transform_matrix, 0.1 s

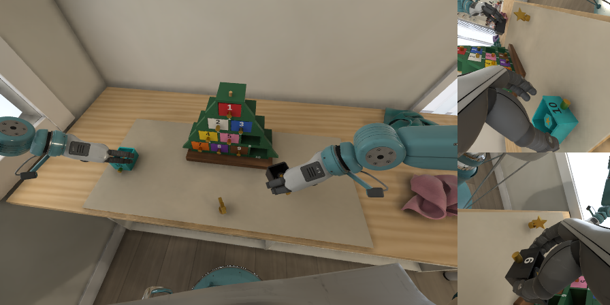R 360 -187 862, 35 7 -93, -22 97 -1, 53, tips 15 13 124, 21 81 125, 4 81 125. L 524 314 832, 46 -11 -88, 22 97 -1, 77, tips 15 -1 125, 21 -92 126, 4 -92 126. Base. Camera 158 -8 1310, 59 -7 -81, -12 -99 0
right matrix: -0.909 -0.224 0.351 0.360 -0.214 0.974 0.068 -0.187 -0.358 -0.014 -0.934 0.862; gripper: 0.053; thumb: 0.015 0.013 0.124; index: 0.021 0.081 0.125; middle: 0.004 0.081 0.125
left matrix: -0.861 0.224 0.457 0.524 0.194 0.975 -0.111 0.314 -0.470 -0.007 -0.883 0.832; gripper: 0.077; thumb: 0.015 -0.001 0.125; index: 0.021 -0.092 0.126; middle: 0.004 -0.092 0.126
base: 0.000 0.000 0.000

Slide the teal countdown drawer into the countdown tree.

right matrix: -0.926 -0.113 0.360 0.362 -0.107 0.994 0.036 -0.163 -0.361 -0.005 -0.932 0.870; gripper: 0.038; thumb: 0.016 0.027 0.122; index: 0.021 0.071 0.124; middle: 0.004 0.076 0.124
left matrix: -0.861 0.223 0.457 0.524 0.194 0.975 -0.111 0.314 -0.470 -0.007 -0.883 0.833; thumb: 0.015 -0.002 0.125; index: 0.021 -0.093 0.126
